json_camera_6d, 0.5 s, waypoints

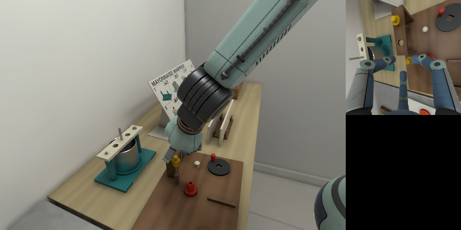R 9 98 536, -19 53 83, 40 81 -42, 40, tips 0 -28 146, 24 14 146, -24 14 146. Base. Camera 498, -6 -88 -48
{"arm": {"position": [0.009, 0.098, 0.536], "rotation": [0.895, -0.257, 0.364, 0.405, 0.811, -0.423], "gripper": 0.040, "thumb": [0.000, -0.028, 0.146], "index": [0.024, 0.014, 0.146], "middle": [-0.024, 0.014, 0.146]}, "base": [0.000, 0.000, 0.000]}

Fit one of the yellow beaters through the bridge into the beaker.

{"arm": {"position": [0.010, 0.116, 0.544], "rotation": [0.896, -0.256, 0.363, 0.404, 0.811, -0.423], "gripper": 0.040, "thumb": [0.000, -0.028, 0.146], "index": [0.024, 0.014, 0.146], "middle": [-0.025, 0.014, 0.146]}, "base": [0.000, 0.000, 0.000]}
